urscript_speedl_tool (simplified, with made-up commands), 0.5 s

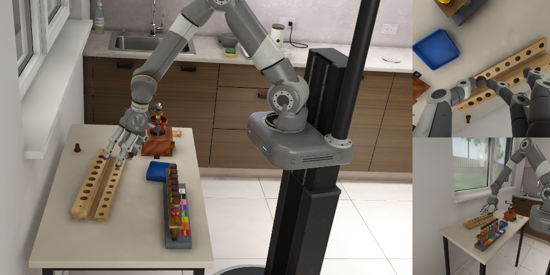R -197 919 1638, -15 99 -3, -56 -11 -82, 19, tips 0 -22 176, 30 95 176, 0 21 178, -30 95 176. Base. Camera 1059, 4 45 89, 100 -9 0

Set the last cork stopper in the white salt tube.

speedl(in_tool([0.196, -0.042, -0.092, 0.13, -0.12, 1.21]), a=5)
rq_move(247)
set_thumb([0.000, 0.000, 0.000])
set_index([0.000, 0.000, 0.000])
set_middle([0.000, 0.000, 0.000])
set_ring([0.000, 0.000, 0.000])
set_base([0.000, 0.000, 0.000])
